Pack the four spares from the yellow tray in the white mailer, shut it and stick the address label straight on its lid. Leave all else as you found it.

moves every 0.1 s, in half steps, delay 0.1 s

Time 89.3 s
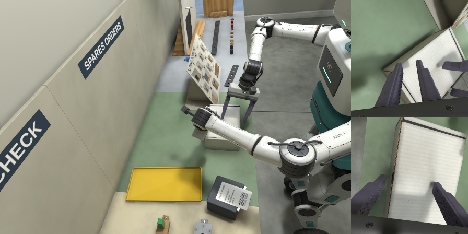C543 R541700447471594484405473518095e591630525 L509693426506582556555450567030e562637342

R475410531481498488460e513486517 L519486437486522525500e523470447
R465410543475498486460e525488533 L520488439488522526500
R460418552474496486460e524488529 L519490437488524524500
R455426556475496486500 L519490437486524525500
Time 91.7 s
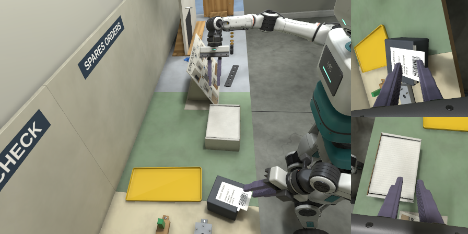C543 R523666469491587451402500518027e596625531 L539696347441574531569567473030e644634289

L515550471493510511500e534500506
L509540484496506506500e511500502
L504526494
L502514499
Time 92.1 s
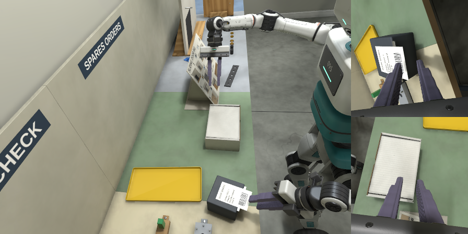C543 R523666469491587451402500518027e596625532 L542704343438572532564570467030e648634290

L500504500
hold
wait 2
L496500501
L491498505
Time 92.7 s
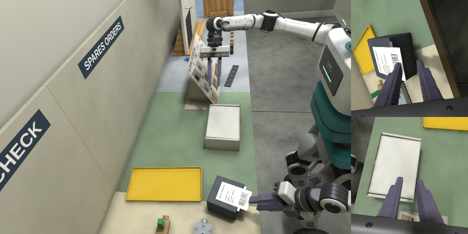C543 R523666469491587451402500518027e596625532 L542705343438572532564569467030e648634290

L485498510500498500500
L480498514
L476498516
L476498516
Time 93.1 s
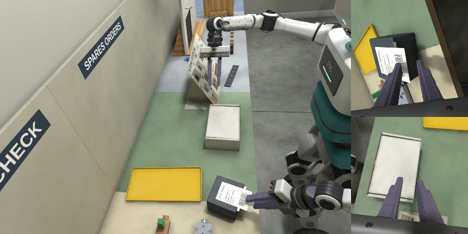C543 R523666469491587451402500518027e596625532 L539705345438572531564569467030e644634289

L483498511
L489498506
L491488504
L493480503500500500470
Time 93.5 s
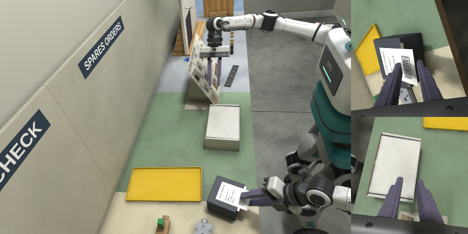C543 R523666469491587451402500518027e596625532 L535704347438572531564569467030e638635289

L494478502
L495482504
L496490501
hold
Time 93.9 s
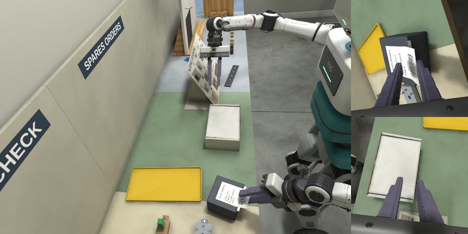C543 R523666469491587451402500518027e596625532 L534700347438573531565569467017e638635289

L496502501
hold
hold
L496496501
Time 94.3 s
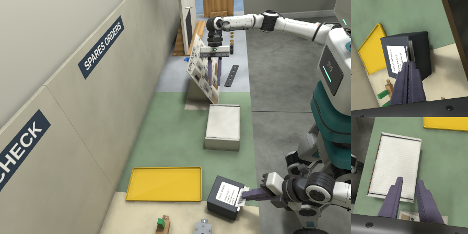C543 R523666469491587451402500518027e596625532 L534699348438573531565569467000e638635289

L496488501501500502500
L495474504
L495464504
L498452507
